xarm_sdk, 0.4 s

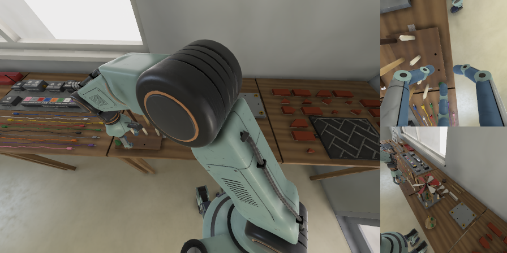R 326 433 152, -4 -2 -100, -65 76 1, 44, tips 0 -30 147, 26 15 147, -26 15 147. Base. Camera 41 200 673, 51 -7 -86, -15 -99 0
arm.set_servo_cartesian([325.6, 432.6, 151.8, 179.4, -2.3, -139.2])
arm.set_gripper_position(262)
arm.move_thumb(0.0, -29.9, 146.7)
arm.move_index(26.0, 15.0, 146.6)
arm.move_middle(-26.0, 14.8, 146.7)
base.move(0.0, 0.0, 0.0)

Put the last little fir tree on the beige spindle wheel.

arm.set_servo_cartesian([360.8, 521.5, 109.9, 179.8, -0.1, -136.0])
arm.set_gripper_position(263)
arm.move_thumb(0.0, -29.5, 146.7)
arm.move_index(26.2, 14.5, 146.5)
arm.move_middle(-25.5, 15.2, 146.6)
